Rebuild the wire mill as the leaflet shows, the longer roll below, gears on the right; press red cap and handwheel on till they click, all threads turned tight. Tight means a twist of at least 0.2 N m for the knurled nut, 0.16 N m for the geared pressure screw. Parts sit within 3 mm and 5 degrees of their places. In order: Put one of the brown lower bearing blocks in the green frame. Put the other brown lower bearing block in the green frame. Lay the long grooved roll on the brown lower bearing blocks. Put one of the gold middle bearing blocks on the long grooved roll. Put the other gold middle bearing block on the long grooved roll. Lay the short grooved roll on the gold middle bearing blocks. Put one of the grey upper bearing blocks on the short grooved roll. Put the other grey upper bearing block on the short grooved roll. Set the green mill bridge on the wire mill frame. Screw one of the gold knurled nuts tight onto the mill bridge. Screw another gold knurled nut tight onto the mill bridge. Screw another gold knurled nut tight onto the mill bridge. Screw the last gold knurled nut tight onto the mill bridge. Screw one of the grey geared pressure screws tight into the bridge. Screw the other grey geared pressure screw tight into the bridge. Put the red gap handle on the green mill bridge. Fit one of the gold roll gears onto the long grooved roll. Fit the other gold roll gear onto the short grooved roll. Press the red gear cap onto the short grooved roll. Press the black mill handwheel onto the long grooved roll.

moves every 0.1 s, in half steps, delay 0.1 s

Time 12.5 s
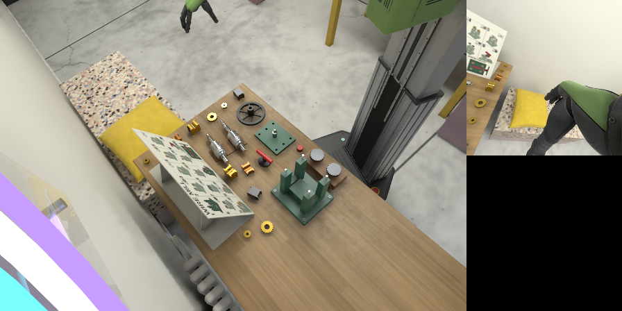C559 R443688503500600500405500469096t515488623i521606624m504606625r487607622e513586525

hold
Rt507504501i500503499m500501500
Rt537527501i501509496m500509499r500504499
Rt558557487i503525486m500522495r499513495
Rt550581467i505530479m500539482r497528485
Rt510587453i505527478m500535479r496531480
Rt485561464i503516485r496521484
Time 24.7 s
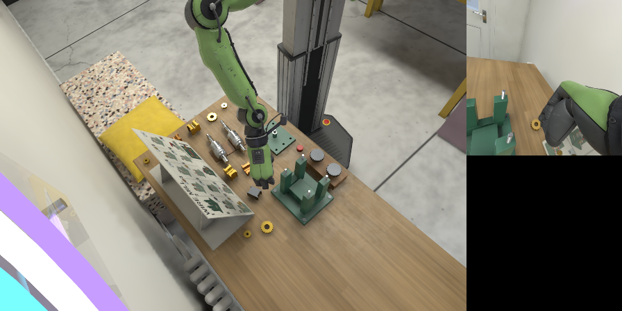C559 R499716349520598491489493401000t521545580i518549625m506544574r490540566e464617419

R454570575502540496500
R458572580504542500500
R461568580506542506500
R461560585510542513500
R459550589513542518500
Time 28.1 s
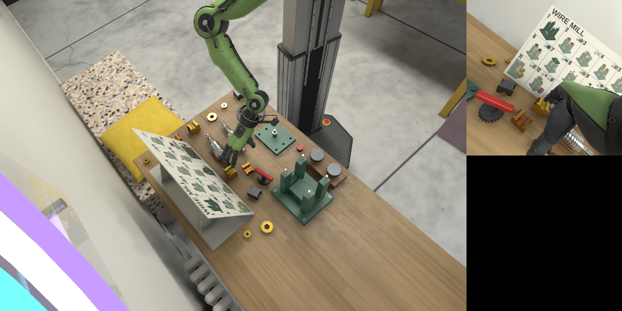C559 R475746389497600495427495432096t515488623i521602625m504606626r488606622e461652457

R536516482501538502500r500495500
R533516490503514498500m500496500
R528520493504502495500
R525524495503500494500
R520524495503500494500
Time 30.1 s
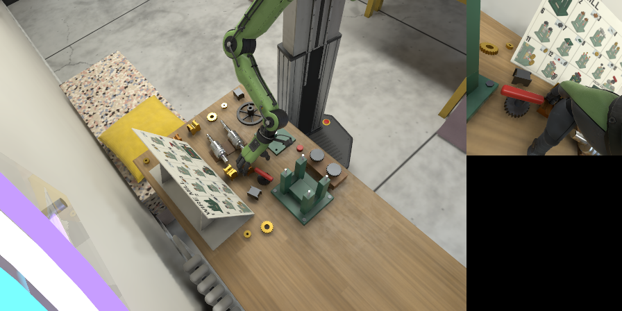C559 R488760386503600502414503450093t515493624i521601625m504601626r488601622e480677459

R511502512501500497500
R511502512
R510500510502500499500i500499500
R509500508502500499500
R508500507
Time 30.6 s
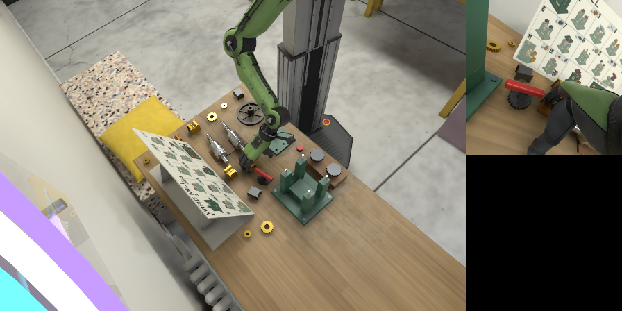C559 R491760389504600503414505450092t515493624i521600625m504601626r488601622e481677460

R507500505
R504500502
R500500500
R497500499
hold
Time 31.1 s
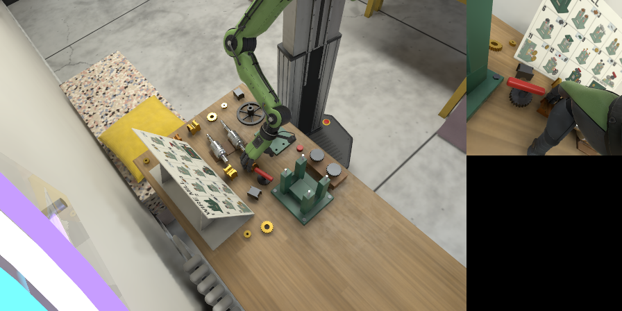C559 R491760390505600503414506450092t515493624i521600625m504601626r488601622e481678461

hold
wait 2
R498500497500496500500t500510500i500491500m500492500r500492500
R494500494498494501500t500513500i500487500m500489500r500488500
R493500495t500512500i500488500m500489500r500488500
R494500497500498500500t500512500i500505500m500488500r500488500
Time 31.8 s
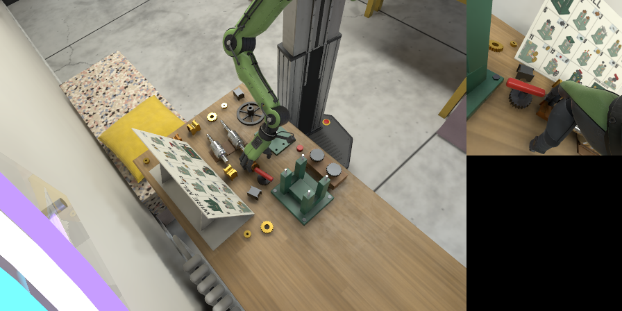C559 R490760389504600503415505448072t515504624i521590625m504592626r488592622e480677461

R495500496t500513500m500488500r500488500
R495500496500500500500t500512500m500488500r500501500
Rt500510500m500499500
R496500498500500500500t500509500m500503500
R494500497t500509500
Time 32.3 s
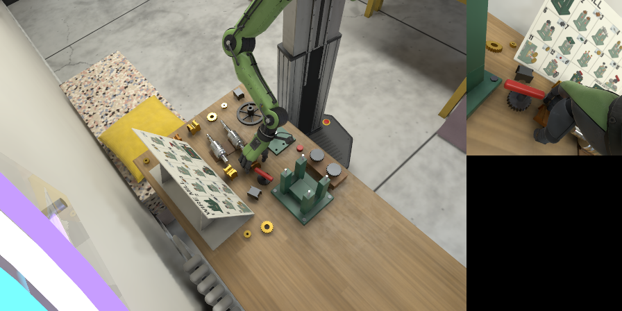C559 R489760388504600503415505447053t515520624i521597625m504580626r488587622e480677460

R494500497498500501500t500499500i500499500m500498499
R495500496t500502499i500495501m500494499r500499500
R495500496t500501500i500497500m500496500r500497500
R495498496t500502500i500490500m500491500r500488500
R494500497501500502500i500491499m500488500r500488500
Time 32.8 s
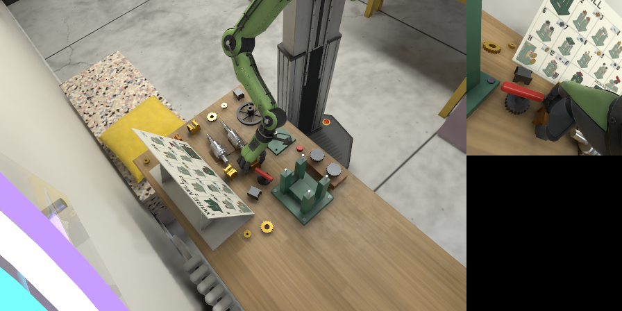C559 R487760387503600502415504447043t515525624i521591626m504576625r488584622e479676460

R494500497t500497500i500490500m500488500r500488500
R495500499i500488500m500495500r500488500
R495500499500500500500i500488500m500501500r500493500
R496500498t500498500i500488500r500495500
R496500498t500499500i500491500m500499500r500498500
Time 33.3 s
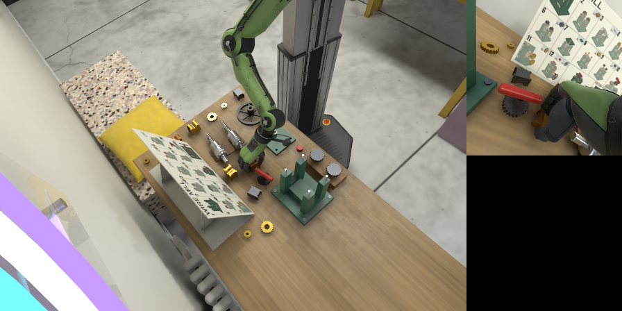C559 R486760386502600502415503447034t515522624i521574625m504568625r488568622e479676459

R496500498500500500500t500509498i500498499m500496499r500498500
R496500498t501518496i500497498m500493498
R496500498t502522495i500495498m500494498
R496498498500500500500t501517495m500493497
Rt500518495i500491498m500490497r500497500
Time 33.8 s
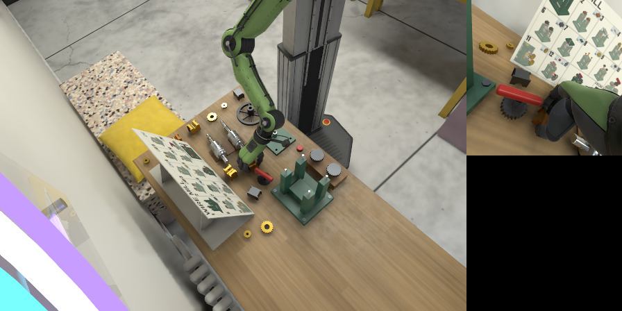C559 R485761386502600502415503447026t516527624i521569624m504567625r488566622e479676459

Ri500490498m500489497
Rr500496499
Rr500496499
hold
R503496501500500500500
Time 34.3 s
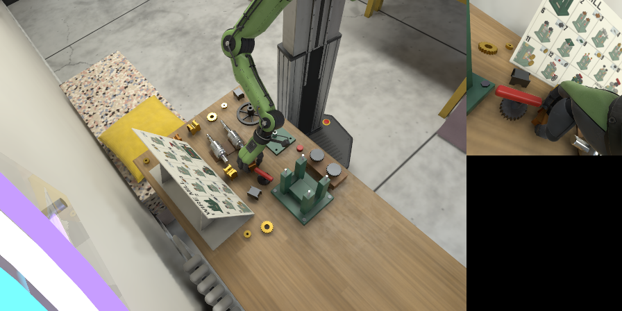C559 R485760385502600502415502447026t516527624i521568625m503566626r487564622e479676458

R502476499498500504500
R500452496494498506500
R503426482490492506500
R509410464485484506500t498519494m501490496
R518412443483472503500
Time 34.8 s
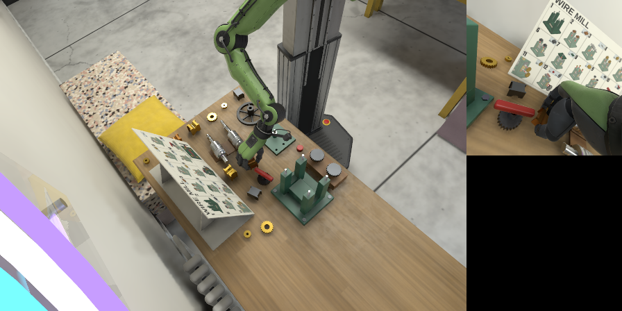C559 R485748382498600496417496444026t516526624i521568625m503565626r487564622e474671458

R525424428482464501500
R532432424483460498500
R535436424482456497500
R530446432484454493500
R527456438487454494500
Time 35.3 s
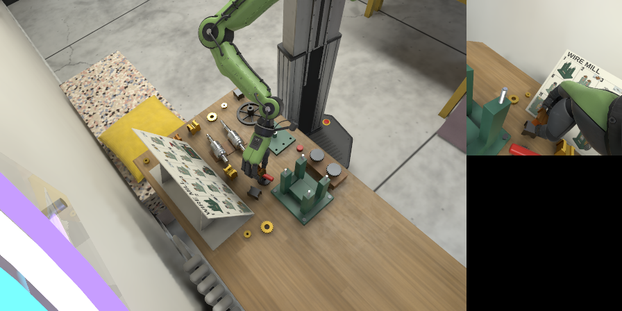C559 R492729363503598479442485420026t516526624i521568625m504565626r487564622e465656447

R522466446490456494500
R516470452493456495500
R517466458495454496500
R522458462496454498500
R534452467498452501500
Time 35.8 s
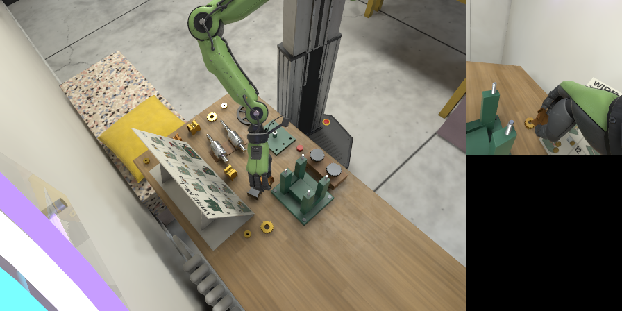C559 R498720350517596477479481404026t516526624i521568625m504565626r487564622e460640436

R547446473500452504500
R562442480501452506500
R572442488502450508500
R579446496502450508500
R580448502503452510500
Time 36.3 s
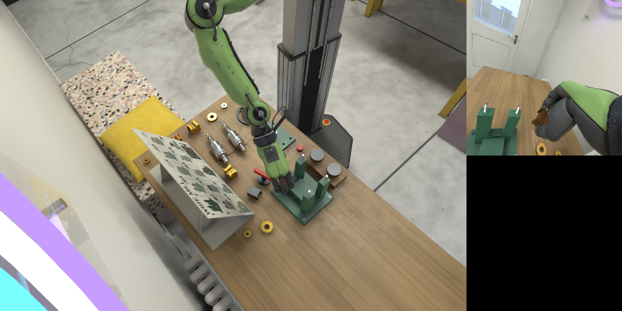C559 R513706344521597487525482405026t516526624i521568625m504565626r487564622e463619421

R576450504506452510500t498519494i499493498r501497499
R572448504508452509500
R567448503508452507500
R558444501508454507500
R539452500507464505500
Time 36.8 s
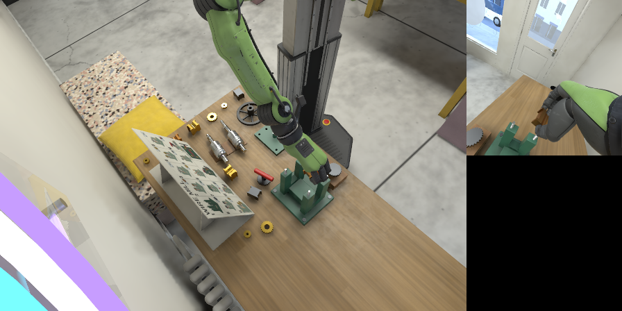C559 R534691346515599503568492427026t515526624i520568624m504565626r488564622e479595404

R523466500505476504500
R509482499503488501500
hold
R500498500
hold
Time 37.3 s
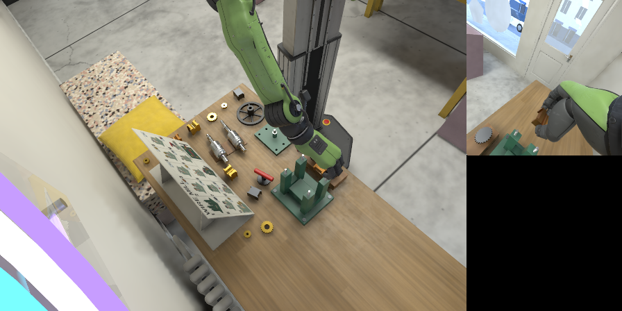C559 R537686346513599507576495435026t515526624i520568624m504565626r488564622e484591402

hold
hold
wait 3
R503504501
R503514501e502516499
R502530499e502530499
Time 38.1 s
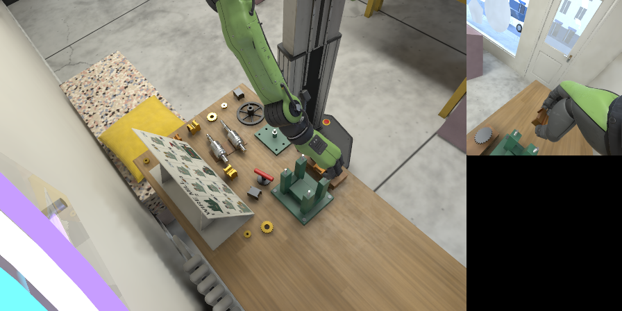C559 R537687346513599507576495435026t515526624i520568624m504565626r488564622e483591402

R502544499t497519495m501489496r500497499e502540499
R502556499e503546498
R502554499e503546498
R502550499e502544499
R503548498e502544499
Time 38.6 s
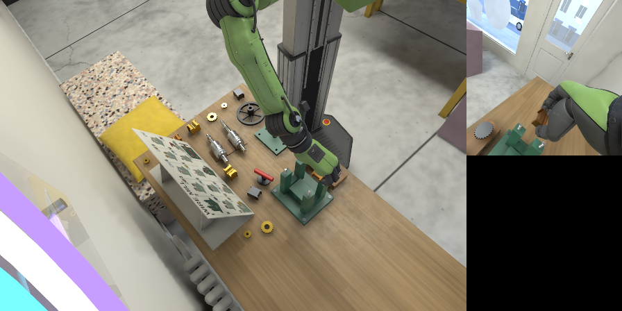C559 R537699346512599507576495435026t514525624i520567624m504565626r488564622e484602401

R503548498e502544499
R502542496e500542500
R502528496e498536501
hold
R500500500t499520494i500495499
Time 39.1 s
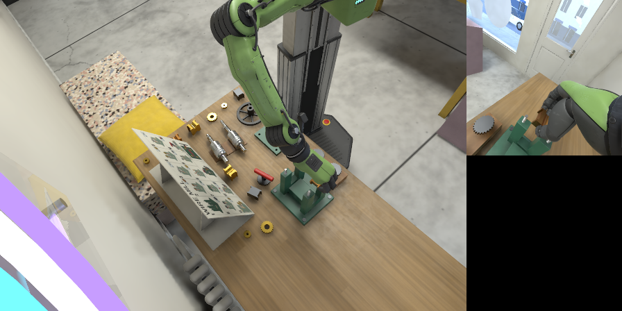C559 R537710346513599507576495435026t514525624i520567624m504565626r488564622e484614402

hold
hold
hold
R503510501499502505500
R504520500495506512500
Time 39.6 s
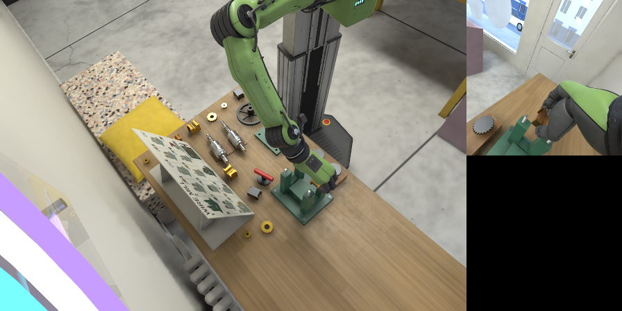C559 R537710346513599507576495435026t514525624i520567624m504565626r488564622e483614402

R506530503494508517500
R507536505493510520500
R505532504495508519500
R502524503495506515500
R502512503
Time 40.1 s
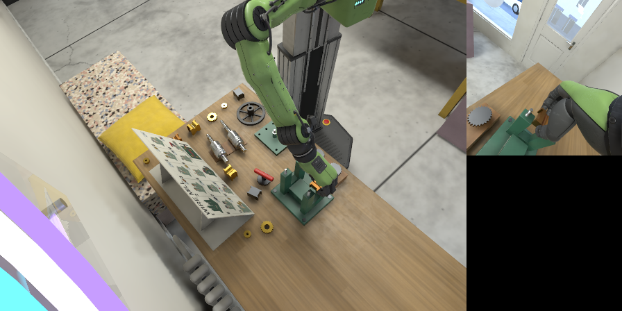C559 R537718346499600502571502430026t514526624i520567624m504565626r488564622e491612397

hold
hold
Rt500520494
hold
hold
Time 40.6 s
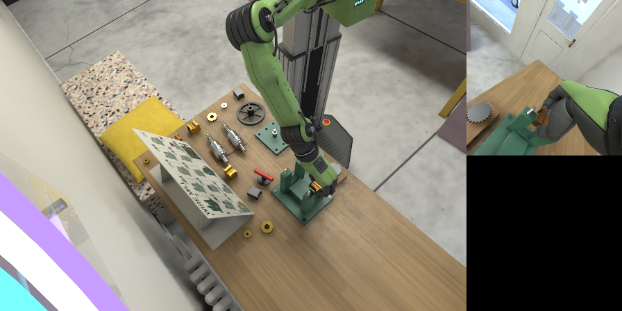C559 R537719346496600501570503429026t514526624i520567624m504565626r488564622e493612396

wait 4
R500500500
hold
hold
hold
R500494500500498500500
R499492498499496498500
R499492498499496498500
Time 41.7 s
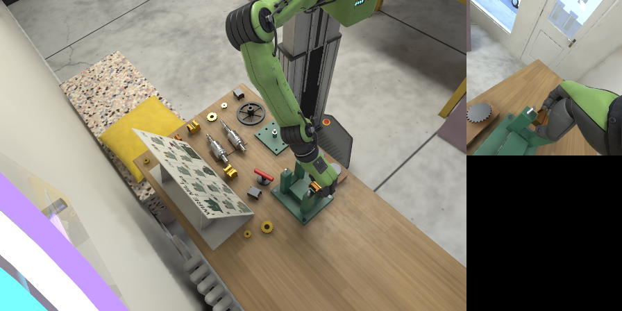C559 R537719346496600501571504429026t515526624i520568625m504565626r488564622e493612396

hold
hold
hold
hold
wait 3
R503500501
